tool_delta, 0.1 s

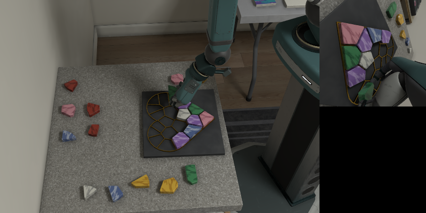R 56 1003 883, -39 74 54, -40 39 -83, 28, tips 16 17 124, 15 74 125, 6 45 63. Base. Camera 1063, 0 77 64, 100 0 0

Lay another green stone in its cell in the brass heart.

R502500502499497499485t500511499i501489498m500500500 B500500500
